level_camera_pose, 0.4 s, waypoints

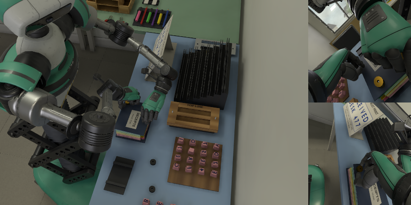R -108 1122 860, -1 100 -1, 75 1 66, 13, tips 17 26 106, 18 64 106, 6 43 70, -10 40 62, -22 39 57. L -32 1107 763, -17 94 -30, 48 35 81, 0, tips 13 -43 118, 24 -49 125, 3 -47 123, -10 -42 60, -21 -40 54. Base. Camera 1184, 0 79 61, 100 0 0
R473780465499600499575501566013t500500500i500500500m500500500r500500500l500500500 L492777441483594470548535581000t500500500i500500500m500500500r500500500l500500500 B500500500

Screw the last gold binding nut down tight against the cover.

R473781465498600501535500594006t501506499i501495500m500500501r500501501l501500501 L492779441483594470548534581000t497502500i500501500m499495503l500499500
